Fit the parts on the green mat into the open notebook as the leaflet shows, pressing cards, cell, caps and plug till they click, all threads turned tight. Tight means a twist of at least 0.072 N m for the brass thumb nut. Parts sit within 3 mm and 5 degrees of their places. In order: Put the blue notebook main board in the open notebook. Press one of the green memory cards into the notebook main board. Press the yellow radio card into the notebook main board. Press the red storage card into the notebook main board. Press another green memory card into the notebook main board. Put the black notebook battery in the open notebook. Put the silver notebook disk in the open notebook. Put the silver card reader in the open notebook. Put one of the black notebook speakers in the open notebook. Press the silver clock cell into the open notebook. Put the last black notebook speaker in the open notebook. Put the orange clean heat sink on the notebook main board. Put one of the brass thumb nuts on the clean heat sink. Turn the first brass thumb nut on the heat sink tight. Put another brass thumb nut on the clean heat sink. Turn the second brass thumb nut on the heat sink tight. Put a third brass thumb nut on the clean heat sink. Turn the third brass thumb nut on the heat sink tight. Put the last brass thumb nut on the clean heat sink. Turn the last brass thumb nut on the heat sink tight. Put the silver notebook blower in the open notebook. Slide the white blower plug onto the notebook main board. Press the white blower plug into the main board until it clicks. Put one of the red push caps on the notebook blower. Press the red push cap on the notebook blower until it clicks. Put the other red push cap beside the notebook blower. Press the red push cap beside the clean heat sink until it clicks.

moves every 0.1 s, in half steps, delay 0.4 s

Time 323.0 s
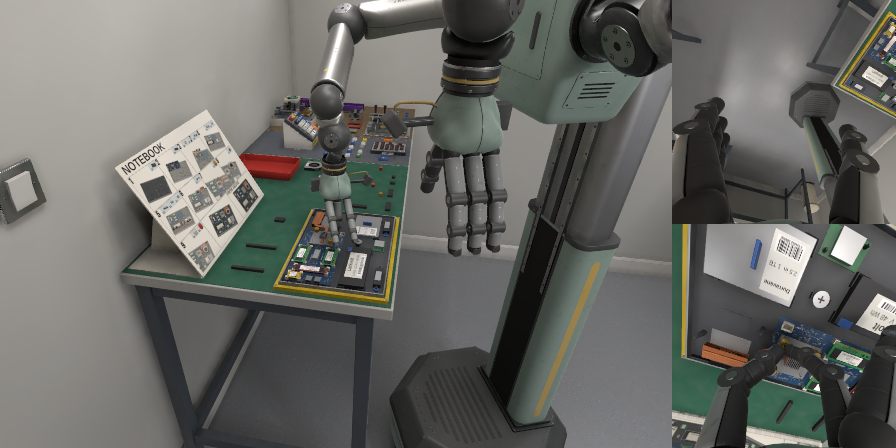C532 R500642484500600500547500412000t500491645i523602629m500507646r477602629e507531547 L538566368500600501483499598126t500576645i523426647m500426647r477426647e600484333

R500498502500392500500i500494505
R500498502500390500500i500494504e500496496
R502500502498390500500
R502500504498392500500i500499501r500499500e500500498
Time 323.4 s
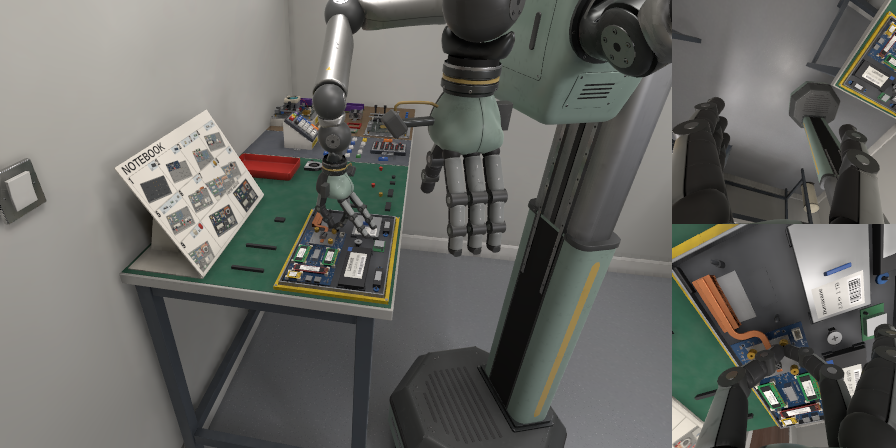C532 R501642484500600500597500475000t500492645i523597634m500506646r477596635e506524543 L538566368500600501483499598126t500576645i523426647m500426647r477426647e600485333

R502500504500392500500i500499500e500504498
R502500502500388500500i500499500r500498501e500502498
R500498502500390502500i500499500r500496503e500502498
R500498502500390502500e500500498
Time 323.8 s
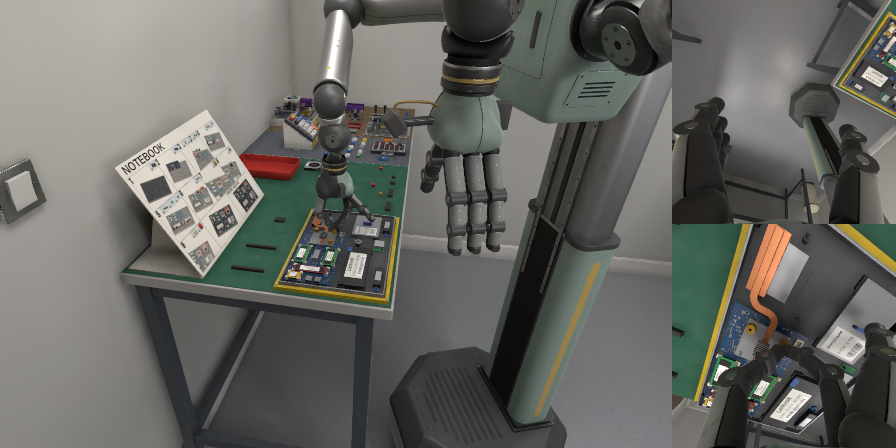C532 R500642484500600499584500555000t500492645i523591638m500506646r477596635e506523542 L538566368500600501483499598126t500576645i523426647m500426647r477426647e600484333

R502500502500388500500r500497502e500502498
R502502502500398500500
R502512504500436500500e499506492
R500520502500486500500t500502499
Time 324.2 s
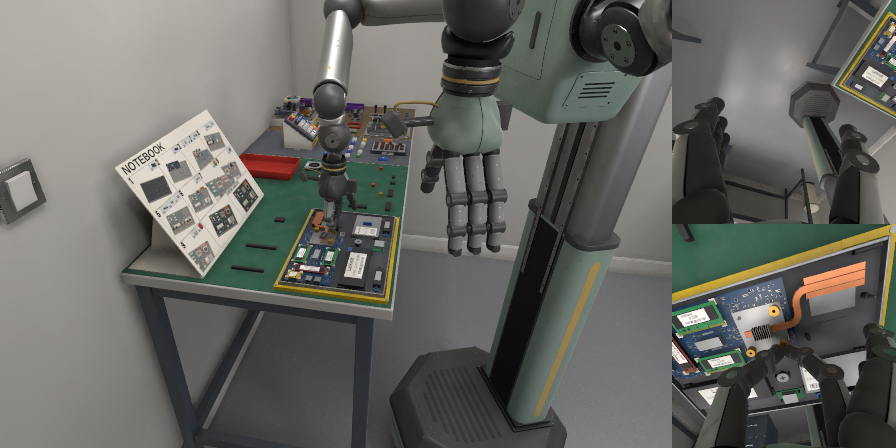C532 R500642484500600500515500599000t500492645i523590638m500506646r477592637e506523542 L538566368500600501483499598126t500576645i523426647m500426647r477426647e600484333

R502518502498544500500m500497499
R502518502498590500500
R502518502500608498500
R502516502500612498500t500503499m500496500
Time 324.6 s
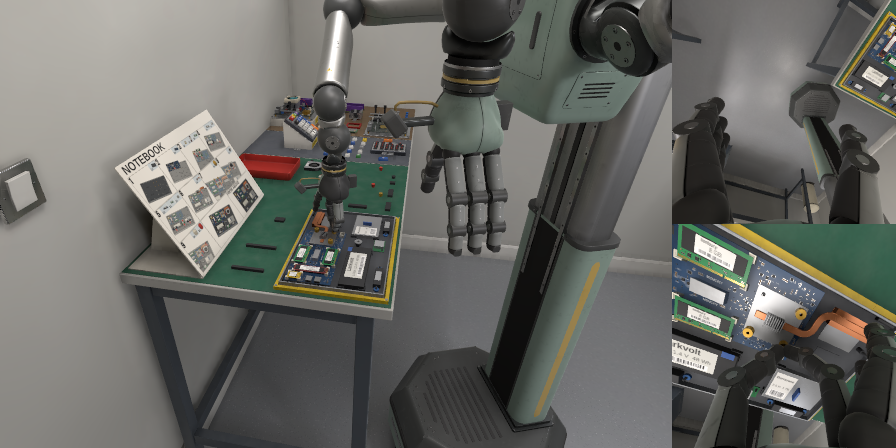C532 R500643484500600500468500595000t500492645i523591638m500506645r477591638e505523541 L538566368500600501483499598126t500576645i523426647m500426647r477426647e600484333

R502516502500612500500
R502516502500612500500e509538511
R502516502500612500500e509534509
R502516504500614500500e509532509
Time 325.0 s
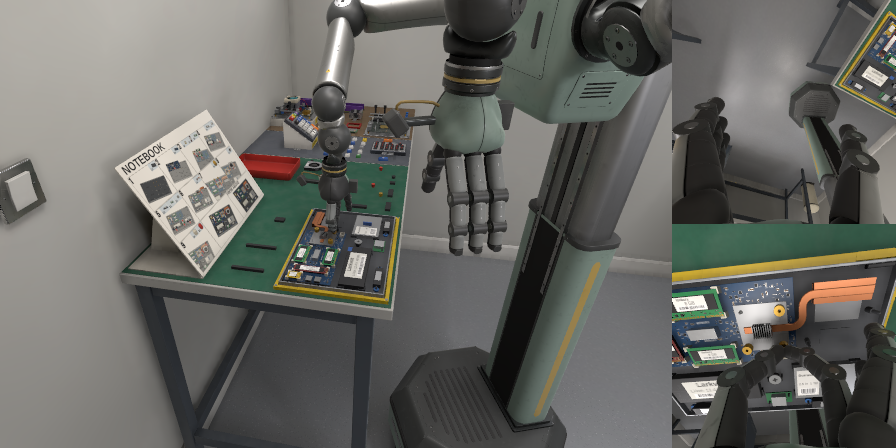C532 R500643484500600500540500592000t500492644i523591638m500506644r477591638e507530545 L538566368500600501483499598126t500576645i523426647m500426647r477426647e600484333

R500516504500614500500e507524505
R500516504500614500500e507524505
R500516504500614500500e509528507
R500516504500612500500
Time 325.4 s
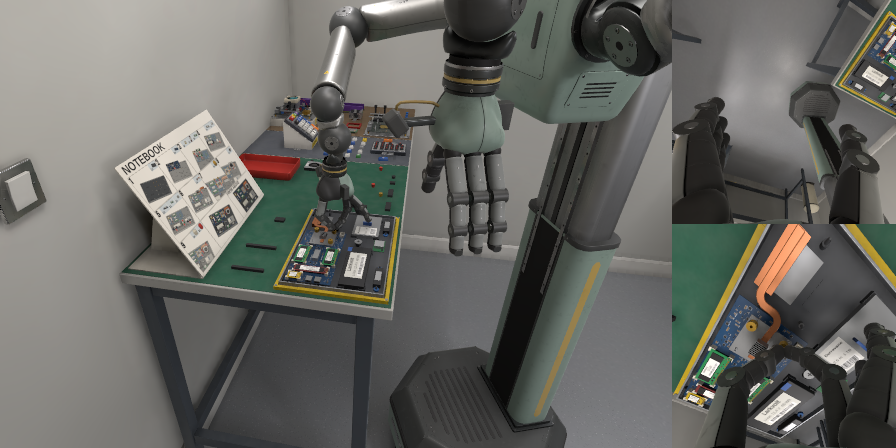C532 R501643484500600500595500533000t500492644i523591638m500506644r477591638e509535548 L538566368500600501483499598126t500576645i523426647m500426647r477426647e600484333

R500516504500614500500
R501516506500614500500
R501516506500614500500
R503516506500612500500e504512498
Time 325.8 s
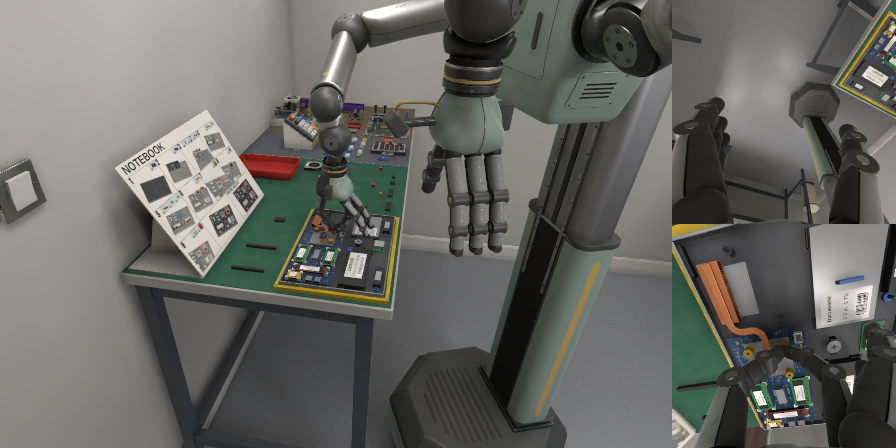C532 R500643483500600500587500451000t500492644i523591638m500506644r477591638e510540549 L538566368500600501483499598126t500576645i523426647m500426647r477426647e600484333

R503516506502612500500e502506496
R503516506502610500500e502508496
R503516506500614500500e502508498
R503516508500614500500e504512500
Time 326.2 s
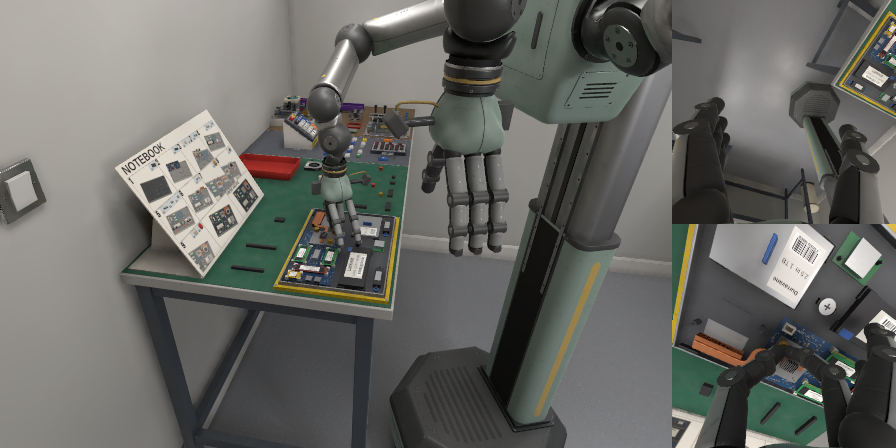C532 R500643483500600499521499402000t500492644i523591638m500506644r477591638e512544551 L538566368500600501483499598126t500576645i523426647m500426647r477426647e600484333

R503516508500612498500e502506498
R505516508500604498500e502508496
R505516506502566500500e504514498
R505516506502526500500
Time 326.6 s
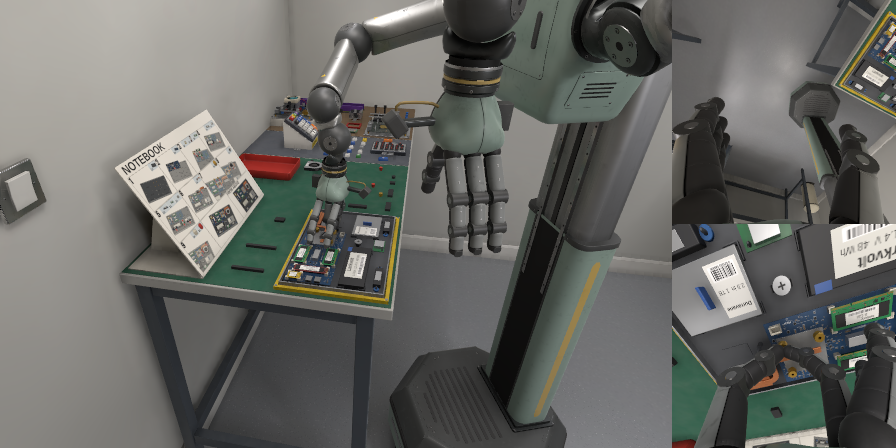C532 R500643483500600500442500419000t500492644i523591638m500506644r477591638e512544550 L538566368500600501483499598126t500576645i523426647m500426647r477426647e600484333

hold
hold
R505504506e496490498
R505494506500494500500t500501500i500503498m500498501r500503498e492476499
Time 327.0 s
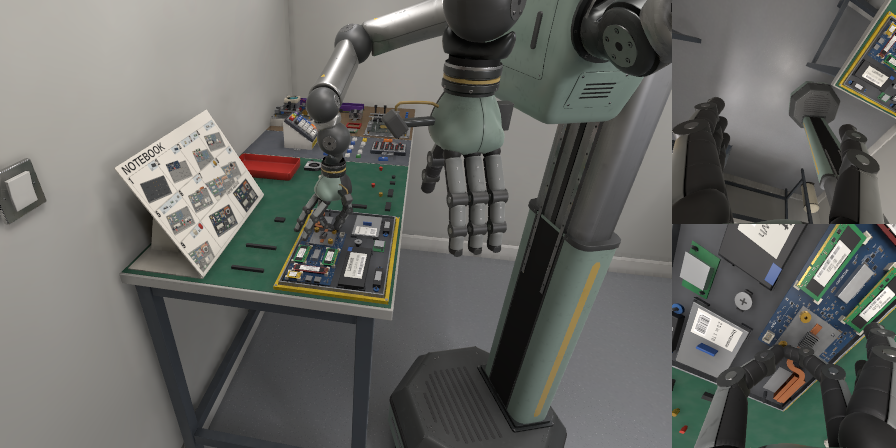C532 R500643483500600500410500456000t500492644i523591638m500505644r477591638e512544550 L538566368500600501483499598126t500576645i523426647m500426647r477426647e600484333

R505492506500454500500t500498500i500507495m500502501r500508494e489470493
R502494504500414500500t500496501i500509493m500504501r500510492
R504496502500396500500i500508494r500509493
R502498500500390500500t500502500i500507495m500499500r500506495
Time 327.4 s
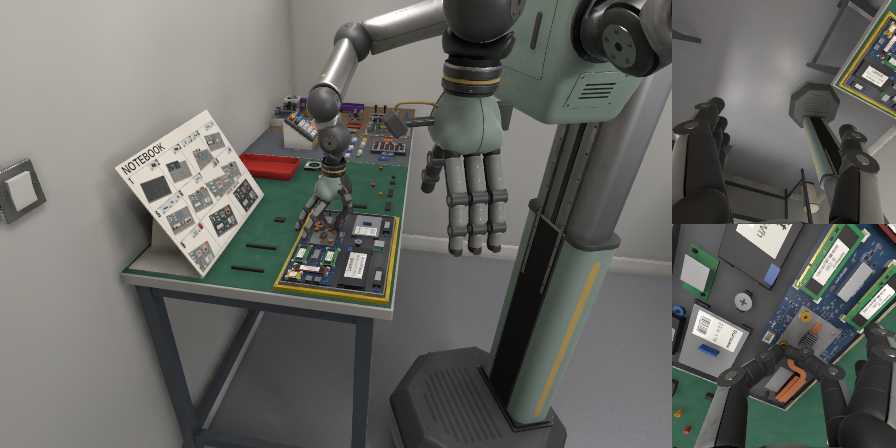C532 R500642483500600500411500454000t500492644i523591638m500506646r477591638e511542550 L538566368500600501483499598126t500576645i523426647m500426647r477426647e600484333

R502498502500390500500t500501500i500504497m500499500e491472487
R500498502500392500500t500504498i500499501m500495498r500498502
R500500502500392500500i500495504m500495498r500496504
R502500502500388500500t500503499i500494505r500495504
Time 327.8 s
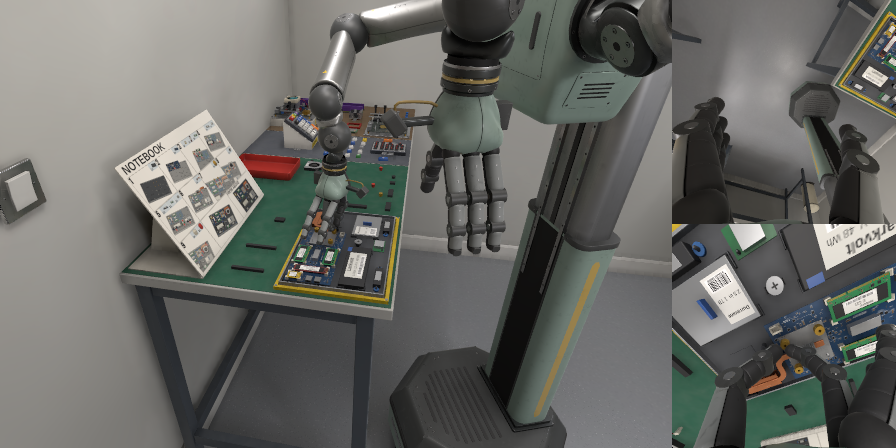C532 R501642484500600500466500406002t500489645i523601630m500509647r477601630e509537549 L538566368500600501483499598126t500576645i523426647m500426647r477426647e600484333

R502498502500390500500i500494505r500494505e493472487
R502498502500392500500i500494505r500496503
R502498500500388500500i500495504r500495504e492468481
R500500500500388500500i500497502
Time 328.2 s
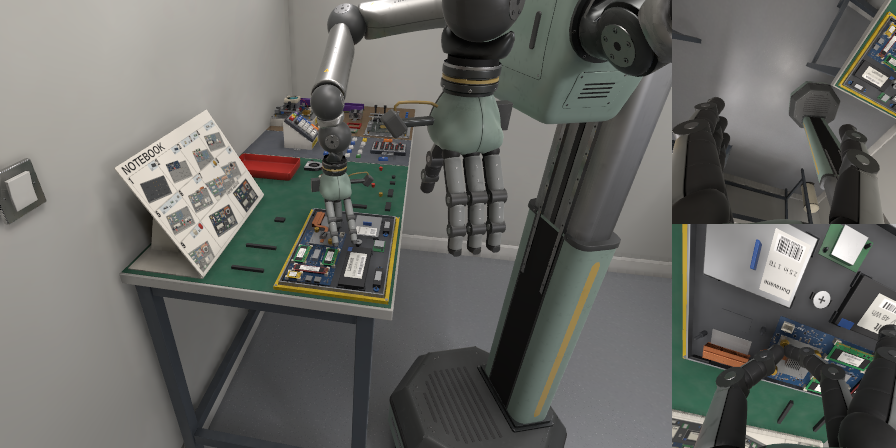C532 R500642484500600500547500412000t500491644i523599632m500506646r477599632e507531546 L538566368500600501483499598126t500576645i523426647m500426647r477426647e600484333

R500500502500390500500i500499500r500497502
R500498504500392500500r500499500e500494496
R502498504500390500500i500499501
R502500504500390500500r500499501e500502498
